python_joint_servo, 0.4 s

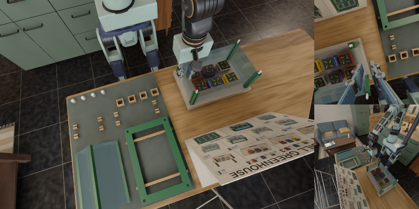R joints -39 29 -25 107 16 48 7, 473 155 182, 0 0 -100, -1 -100 0, 21. Torso joints 415. Base. Camera 749 -22 673, -37 7 -93, 30 95 -4
arm.servo_j([-0.678, 0.498, -0.428, 1.864, 0.271, 0.835, 0.120])
arm.gripper.move(0.021)
torso.move(0.415)
base.move(0.000, 0.000, 0.000)

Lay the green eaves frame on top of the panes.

arm.servo_j([-0.465, 0.585, -0.419, 1.717, 0.294, 0.898, -0.069])
arm.gripper.move(0.025)
